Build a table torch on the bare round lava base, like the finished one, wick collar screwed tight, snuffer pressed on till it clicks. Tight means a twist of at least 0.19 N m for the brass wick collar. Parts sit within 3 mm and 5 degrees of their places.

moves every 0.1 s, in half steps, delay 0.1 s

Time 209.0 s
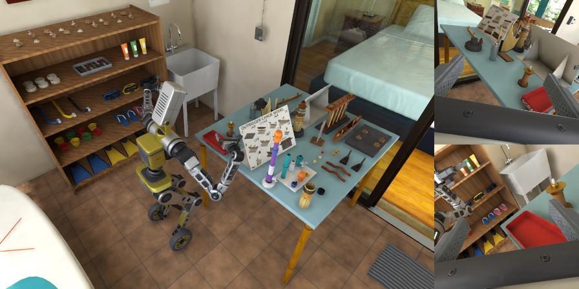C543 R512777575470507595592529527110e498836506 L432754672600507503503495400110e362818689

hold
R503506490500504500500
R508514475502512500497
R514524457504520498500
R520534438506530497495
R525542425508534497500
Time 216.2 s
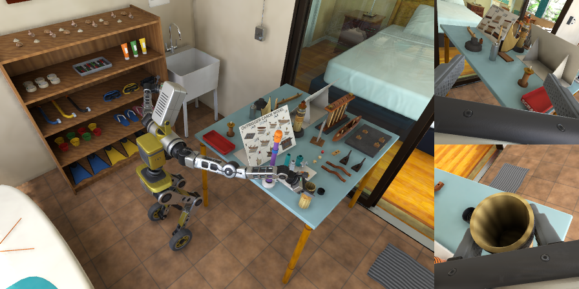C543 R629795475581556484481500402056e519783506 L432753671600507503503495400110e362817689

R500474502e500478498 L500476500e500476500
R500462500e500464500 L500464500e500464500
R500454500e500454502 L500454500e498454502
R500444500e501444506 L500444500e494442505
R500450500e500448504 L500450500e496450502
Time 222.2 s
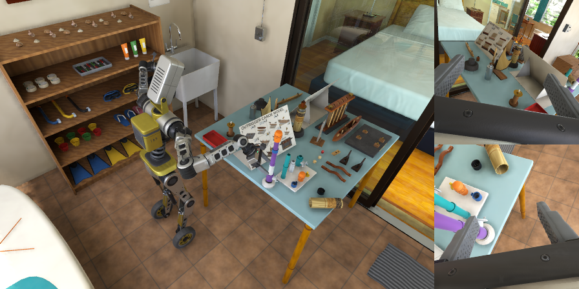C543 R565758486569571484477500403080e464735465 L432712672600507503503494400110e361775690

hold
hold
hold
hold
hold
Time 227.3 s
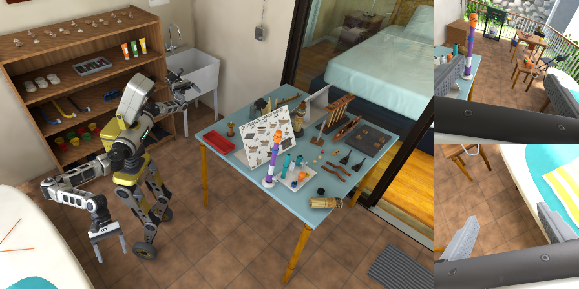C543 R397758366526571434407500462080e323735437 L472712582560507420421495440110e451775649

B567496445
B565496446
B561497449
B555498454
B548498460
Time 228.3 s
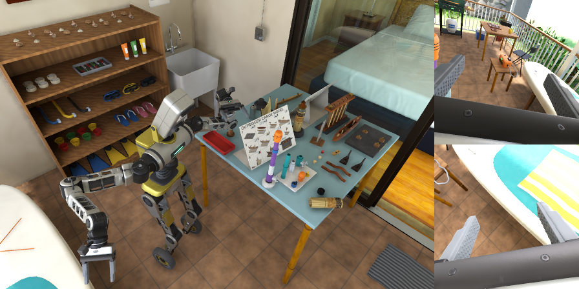C543 R391758346505571430400500492080e339735437 L527712529533507406406494466110e522775603

B504500510
B509500519
B515500528
R504502498 L504500500 B520501537
B523501546
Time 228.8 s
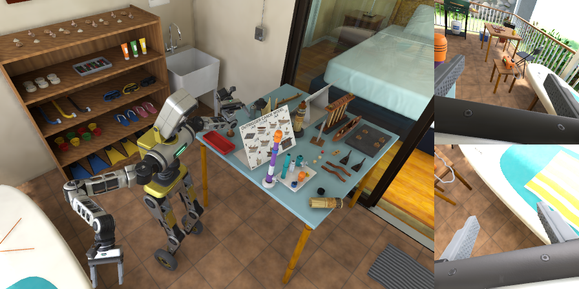C543 R406758342510571430401500485080e352735426 L529712534539507408408495460110e520775608

L500500502 B527501554
R502498500 B530502561
B533502566
R504500502 L502502502 B535502571
B537503575
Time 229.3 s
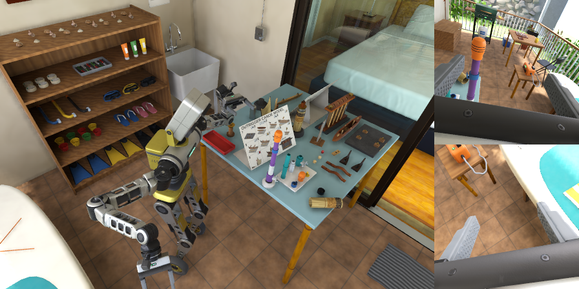C543 R462758335525571434407500464080e392735404 L539712550559507419420494441110e513775620

R500500500500498500500 B539503579
B540503581
B540503581
R500500502 B540503580
L500500502 B539503579
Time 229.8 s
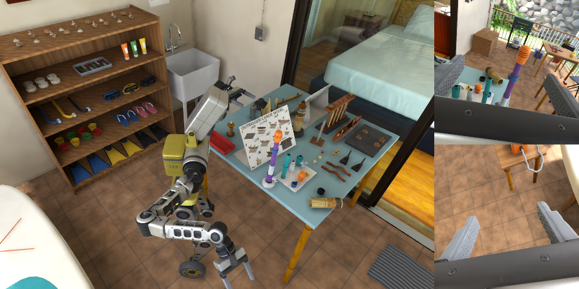C543 R536758346544571445422500437080e448735391 L545712574580507440441495420110e500775633

B538503577
B536502573
B533502568
B530502562
B527502556
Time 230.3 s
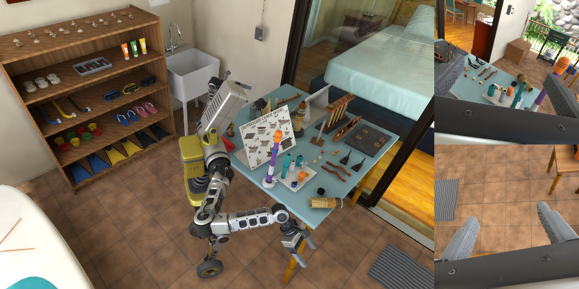C543 R598758375557571459442500418080e500735394 L545712597593507465465495406110e485775641

R498498498 B524501548
R498500498 B520500540
L500500498 B515500531
R498500498 B511500522
L500498498 B506500512
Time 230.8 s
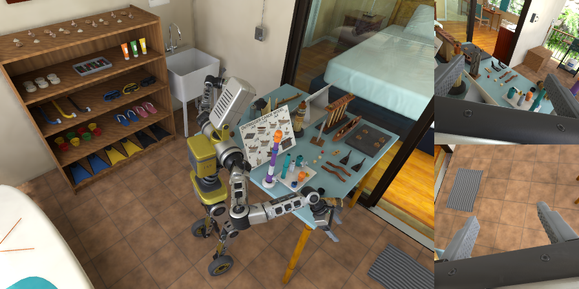C543 R629758398563571469456500410080e526735401 L542712609598507480480495402110e476776643

R496500496500502500500
hold
hold
R502500502
hold
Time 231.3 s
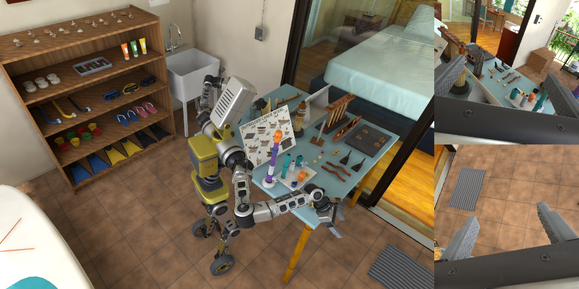C543 R630758399563571469456500410080e527735401 L541712610598507481481494402110e476775643

hold
hold
R508512517503498506500
R518524539505494512500
R531538559508490519500
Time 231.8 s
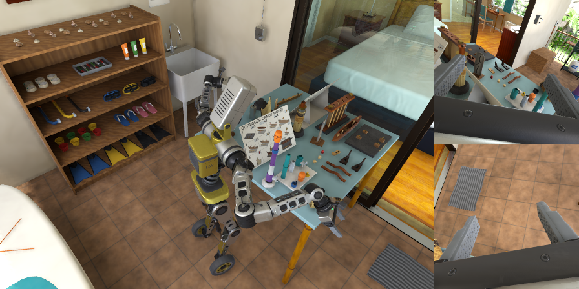C543 R632759402562573471457499410080e531734401 L541712610598507481481495402110e476775643

R539550577510488525500
R542556587512486527500
R542556587511486529500
R540556587511486529500
R540556587509484529500
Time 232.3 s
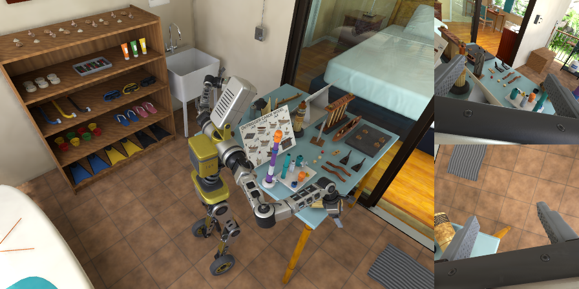C543 R642773423544588485469499405080e555740405 L541712610598507481481495402110e476775643

R540554587509484529500
R542554587507486530500
R540554587507486530500
R540554587507486530500e589540576
R540552585505486530500
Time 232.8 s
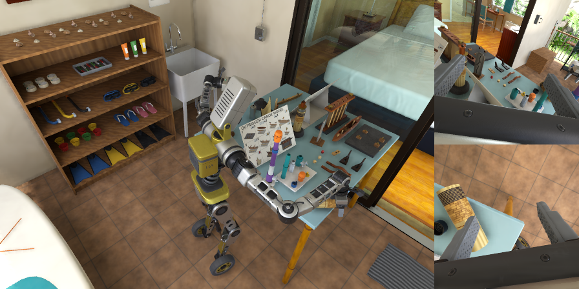C543 R653788447519598497482500402080e582754421 L541712610598507481481495402110e476775643

R540550585503486528500
R540550583503486528500
R537548577503486528500
R530538562502490522500
R522528544501492514500
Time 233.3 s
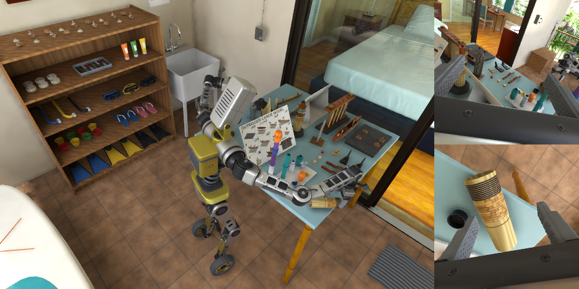C543 R663802469491600501495500400080e600757450 L541712610598507481481494402110e476775644

R512514523499496506500
hold
R500500498500500500500
hold
hold
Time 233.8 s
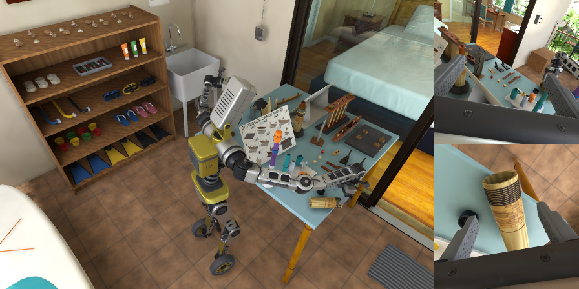C543 R665804473486599500498500400080e603756457 L541712610598507481481495402110e476775644

R498518502
R494536505
R492546503
R492550501
R494552501
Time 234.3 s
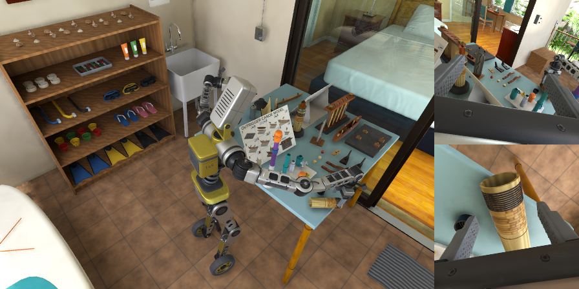C543 R664812474486599500498500400080e601761455 L541712610598507481481494402110e476775644

R494552501
R494548501
R494540501
R496522500
R500506500
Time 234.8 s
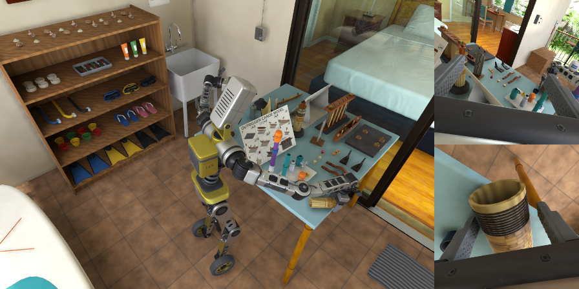C543 R662824474486599500498500400080e600766455 L541712610598507481481495402110e476775644

hold
R500500500500500500460
R500500500500500500460
R500500500500500500460
R500500500500500500490
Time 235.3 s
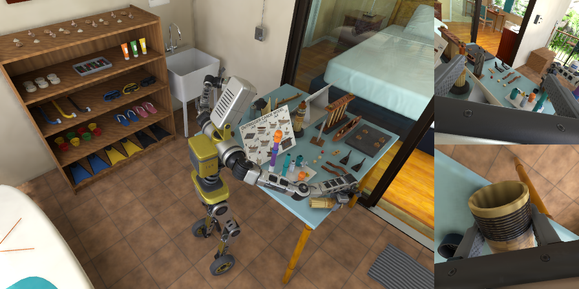C543 R662825474486599500498500400056e600766455 L541712610598507481481495402110e476775644

R500500500500500500490
R500500500500500500490
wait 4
R500478500
R498454500500500498500
R494426501499500492500
R488406503501498486500
R482398504500498478500
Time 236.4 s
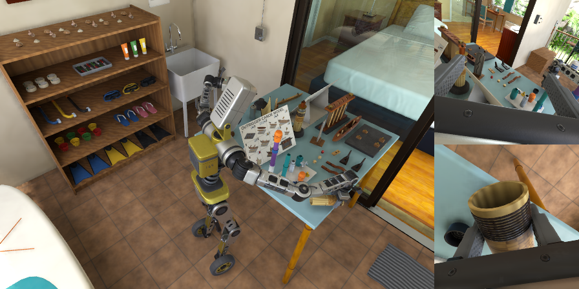C543 R662813474491600500498500400056e598762447 L541712610598507481481495402110e476775644

R476398506501496470500
R470400507501496466500
R470400507501496466500
R471400509501496464500
R471400511501496464500
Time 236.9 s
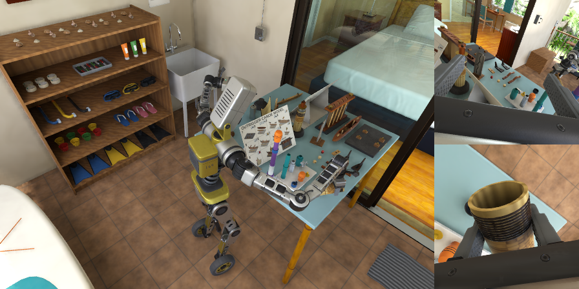C543 R655785475521598500502500400056e590755430 L541712610598507481481495402110e476775643

R471398509503494464500
R473396508503494464500
R473396508503496466500
R471398509501496466500
R470396507503496464500
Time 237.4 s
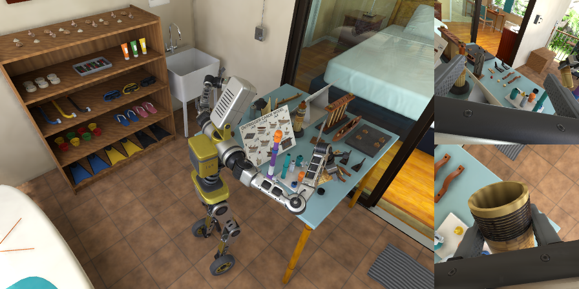C543 R647758478553585503506500400056e585749424 L541712610598507481481494402110e476775643

R469396509503496464500
R469396509503496464500
R471402509503496466500
R476420506504496474500
R484444505502498482500
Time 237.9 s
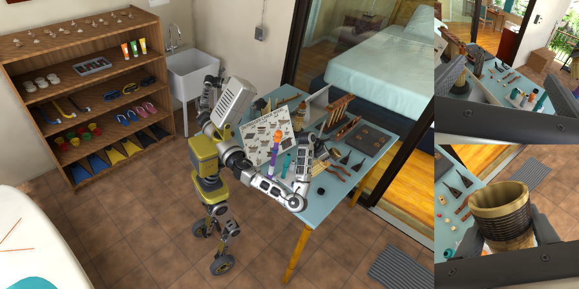C543 R638730480578562508510500400056e585744424 L541712610598507481481494402110e476775644

R492472503501498490500
R498492500500500496500
hold
hold
hold
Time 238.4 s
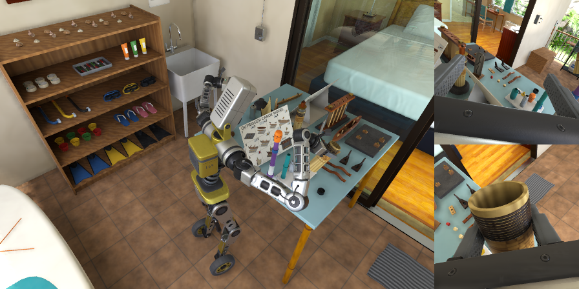C543 R637725480582557508510500401056e585744424 L541712610598507481481495402110e476775644

B495500501
B486500503
B475500506
B466500508
B457500510
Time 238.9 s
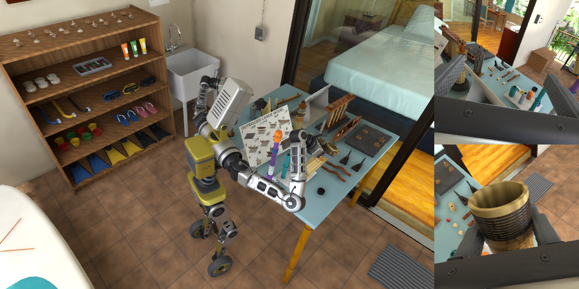C543 R629725478581557510512500401056e578744422 L531712606598507482483494402110e465775639

R498498500 B450499512
B444499513
R498498498 B439499515
B434499516
B432499516
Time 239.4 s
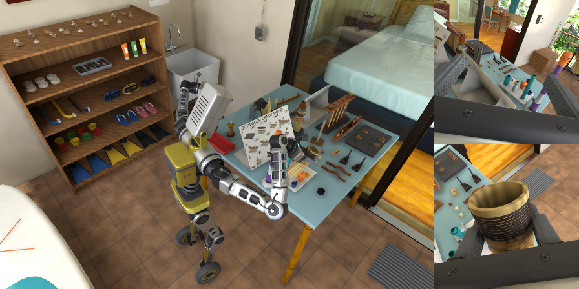C543 R604725471581557514517500401056e556744412 L499712594599507488488494401110e431775623

B432499516
B433499516
B435499516
B438499515
B443499513
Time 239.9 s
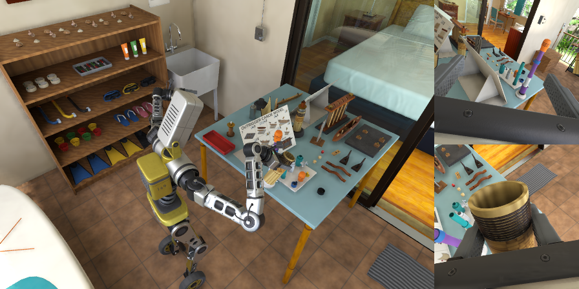C543 R574725461580557519523500403056e530744399 L462712577600507494494495400110e393775602

B450500512
B458500510
B466500508
B475500506
B485500504
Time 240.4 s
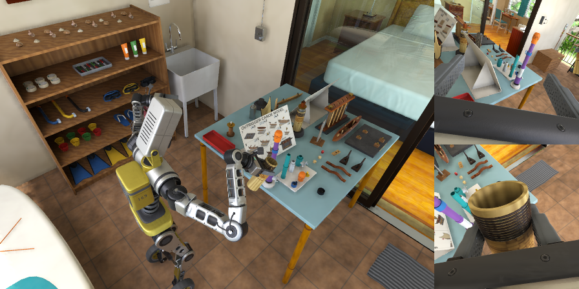C543 R556725454579557522526500404056e515744390 L441712566600507497497495400110e371775589

hold
B500500504
B501500510
B500500517
B500500524
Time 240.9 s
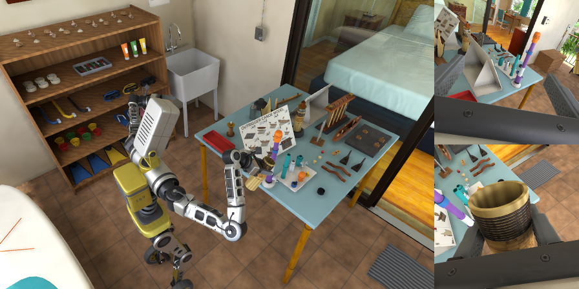C543 R556725458578557524529500404056e517744393 L437712566600507500501495400110e367775587

L498500500 B501500531
R500500502 B502500537
B502500543
B502500549
R498498502 L498500500 B502500555
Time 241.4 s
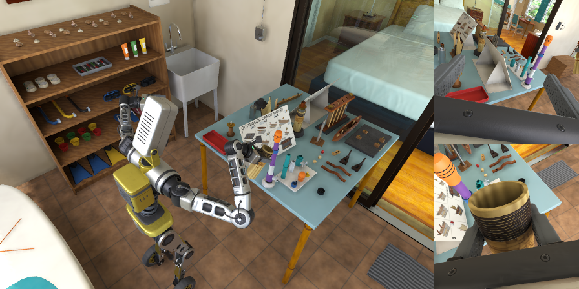C543 R557725480574557535543500410056e527744410 L423712570599507515515495401110e350775580

B502500560
R500500502 B503500564
B503500568
R500500500500498500500 B503500572
B504501576
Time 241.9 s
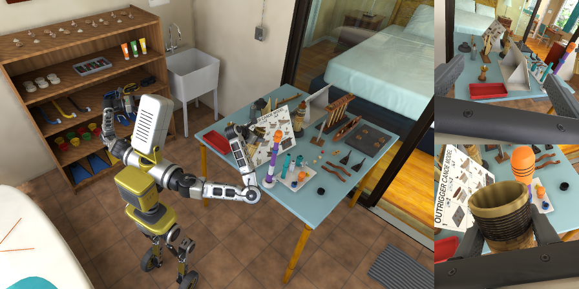C543 R551725517563557553564500423056e539744442 L399712571592507539539494408110e326775563

B504501579
R498500502 B504500581
B504500582
B504500584
L498500500 B503500585
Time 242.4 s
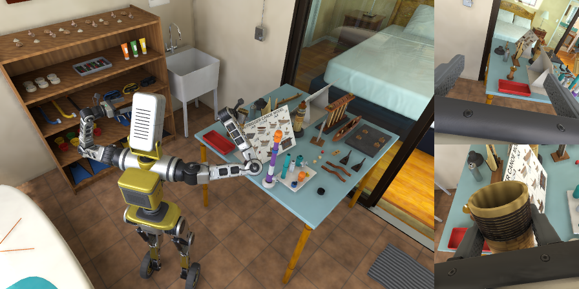C543 R530725560544557569585500447056e542744484 L369712565576507565565495424110e303775535

B503500584
B504501583
B504501583
B504500581
B504500579
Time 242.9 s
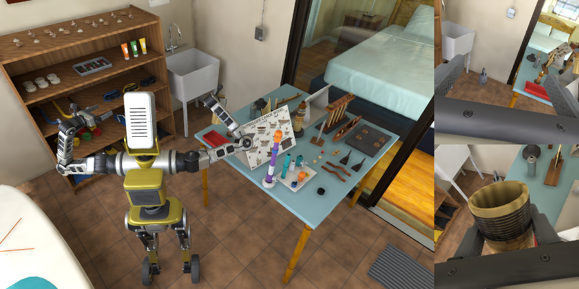C543 R497725594520557580597500476056e532744526 L342712549552507585585494448110e289775499

B504500576
B503500573
B503500569
L502500500 B503500565
B503500560
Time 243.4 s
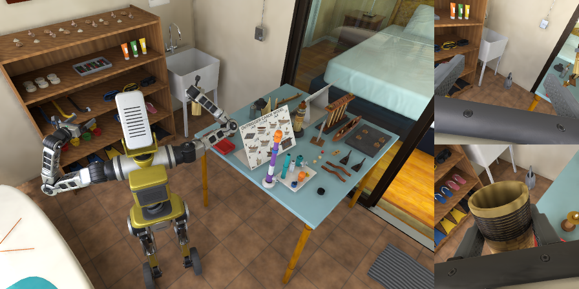C543 R461725614498557582600500503056e513744559 L325712529527507596596494473110e286775467

R502500500 B502501555
B502501549
B502500544
B502500538
B502500531
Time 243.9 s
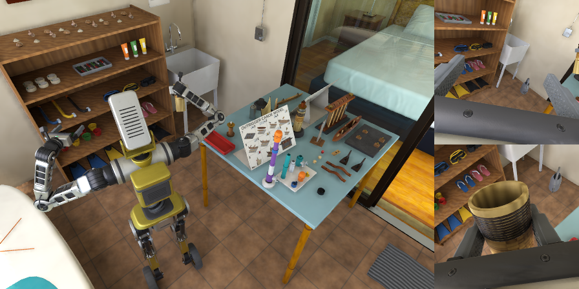C543 R435725622483557580598500521056e496744576 L316712514509507599599495491110e289775446

B501500524
R502498500 L500500502 B500500518
R504498500 B500500512
hold
hold
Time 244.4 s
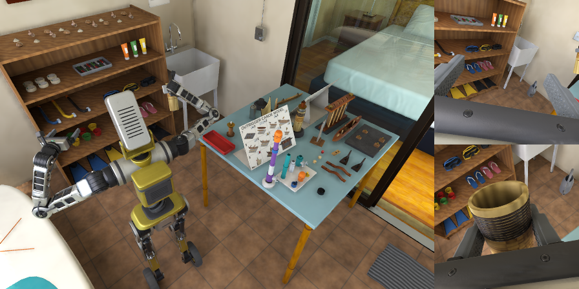C543 R426725623478557579596500527056e490744581 L314712508503507600600494497110e291775439

R500500500500502500500
hold
hold
hold
hold
B502500498
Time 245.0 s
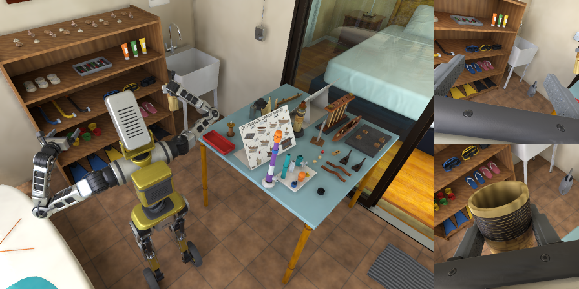C543 R427725623479557579597500526056e490744581 L314712508503507600600495497110e291775439

B506500496
B510500493
B514500490
B518500486
B522500483
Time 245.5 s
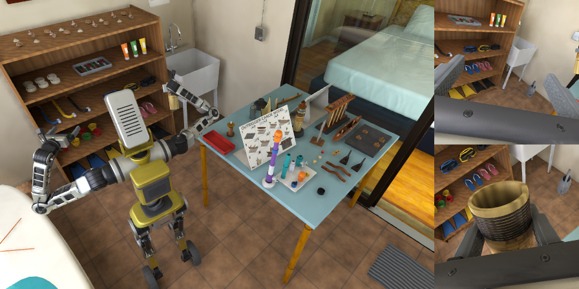C543 R428725628481557580597500523056e490744584 L311712516507507600600495494110e286775447

B526499480
R500500502 B530499478
R502500502 L500500502 B534499475
B538499472
B541499469
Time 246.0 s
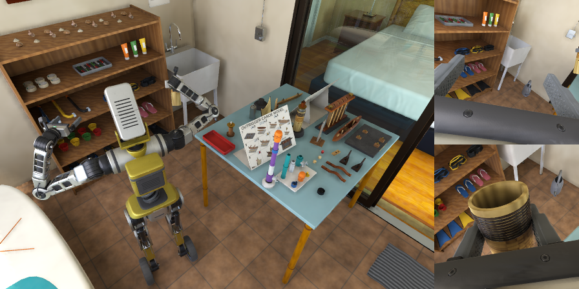C543 R432725640489557581599500514056e490744591 L306712539515507599599495485110e275775473

L500500502 B544499467
B547498464
R500500500 B551498462
B554498459
B557498457
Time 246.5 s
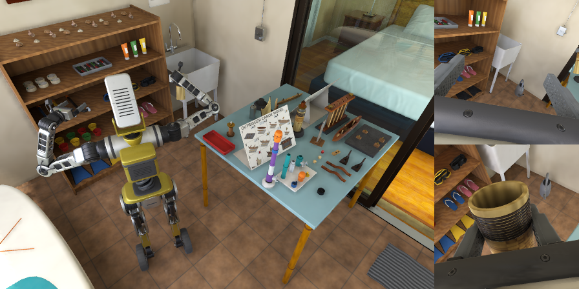C543 R441725658500557582600500500056e491744601 L302712576529507595596495471110e262775514

B559498455
B562497454
B564497452
B566497450
R502500500 B568497449
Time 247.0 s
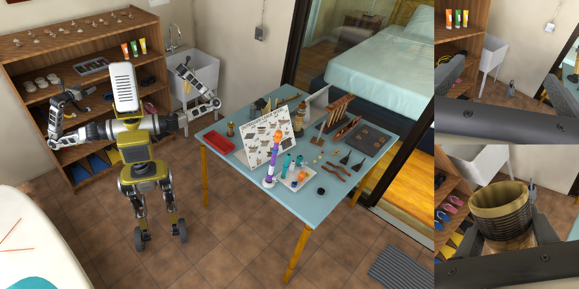C543 R456725679515557581598500482056e495744614 L305712623546507589589494455110e254775570

B570497448
L502500502 B571497446
B572496445
B574496445
B575496444
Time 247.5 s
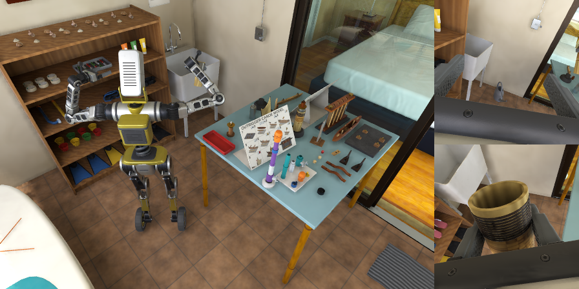C543 R477725700531557576593500463056e502744628 L318712676563507578578494438110e257775634

B575496443
B575496443
B576496443
B576496443
B576496443
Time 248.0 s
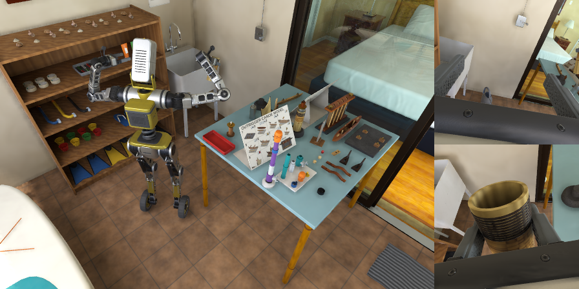C543 R504725717546557568583500444056e513744641 L343712728578507562563494422110e275775699

B575496444
B574496444
B573497445
B572497445
B571497447
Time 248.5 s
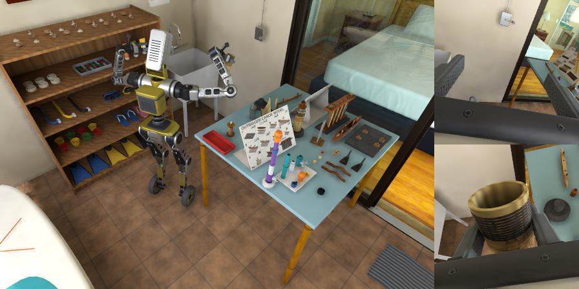C543 R532725727560557556569500427056e525744651 L378712772589507545545494411110e305775758

B570496448
B568496449
B565497450
B563498452
B561498454
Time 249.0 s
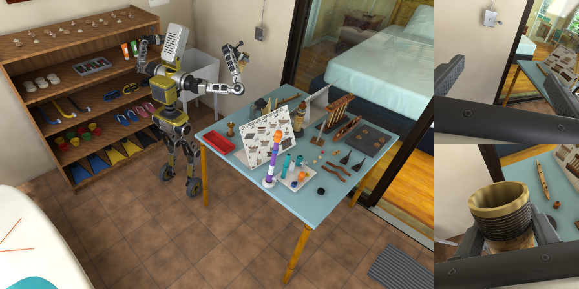C543 R560725731569557544554500416056e539744658 L416712804596507527527494404110e343775805

B559498456
B556498458
B553498461
B549498463
B546498465
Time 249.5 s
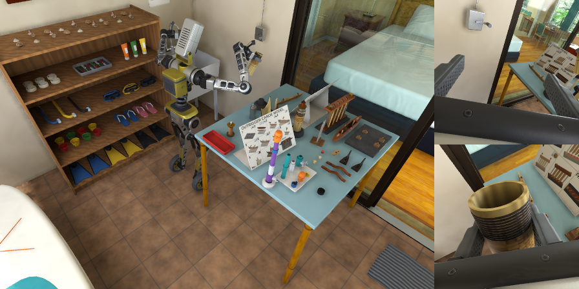C543 R583725731575557533540500408056e550744662 L452712825599507511512494401110e379775837

R500500500 L498500498 B543499467
B540499470
L498500500 B537499473
B533499476
B529500478
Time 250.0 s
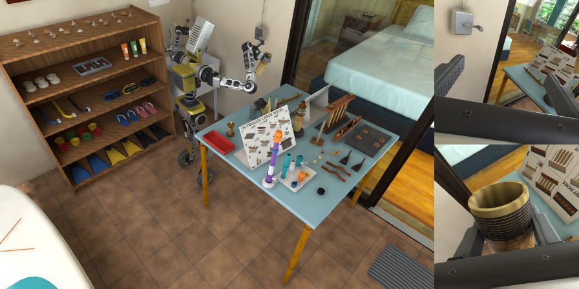C543 R599725728578557524530500404056e559744663 L479712836600507500501494400110e408775857

B524500481
B521500484
R498498500 B517500488
L498500500 B513500491
B508500493
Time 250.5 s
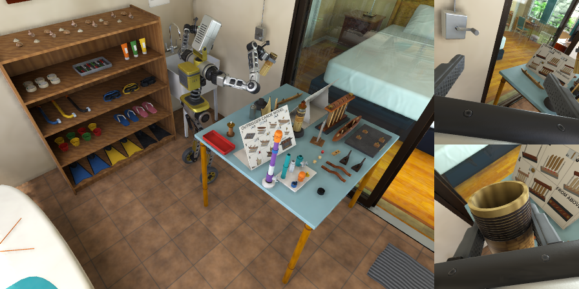C543 R607725726580557520524500403056e563744664 L493712841600507495495495400110e424775865

B504500496
B502500497
B501500491
B502500482
B504500471
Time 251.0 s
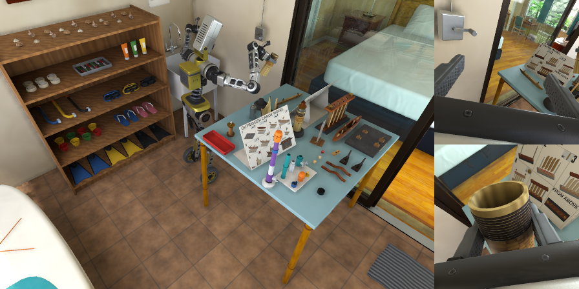C543 R607725722580557517521500402056e562744661 L497712841599507492492494400110e429775867

R500500498 L502500498 B505499462
B506499453
B506500446
R500500498 B507500438
L500500500 B508500432
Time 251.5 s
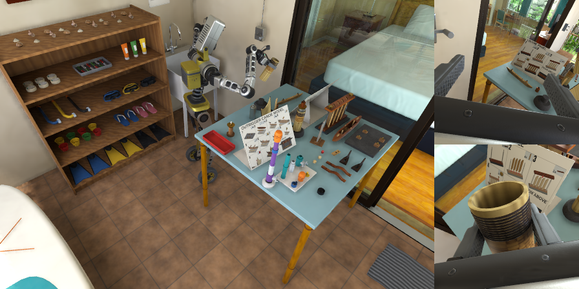C543 R603725697582557502503500400056e547744645 L517712834596507473474494404110e455775872

R500500498 B509499427
L502500500 B509499424
B509499421
B509500420
L500500500 B510500420
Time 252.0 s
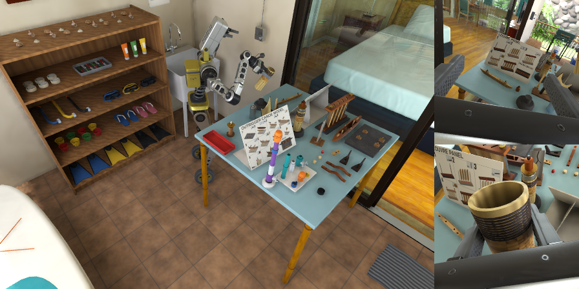C543 R587725660579557478474500403056e519744627 L545712816584507447447495415110e496775871

B510499421
R500500500500502500500 B509499423
B508499426
B508500431
B508500437
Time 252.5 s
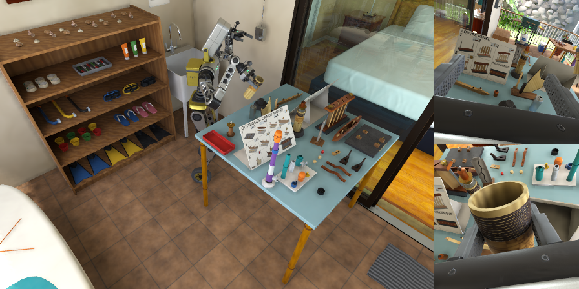C543 R562725630570557456447500415056e488744617 L566712791566507425425495434110e534775858

B507500445
B505499452
R500500500 B504499460
L498498502 B504500469
R502500502 B503500479
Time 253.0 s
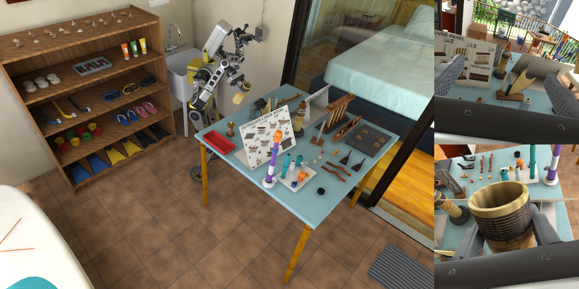C543 R544725616561557445433500426056e468744616 L575712774552507415415495447110e555775845

L500500504 B501500489
R502498502500498500500
hold
hold
hold
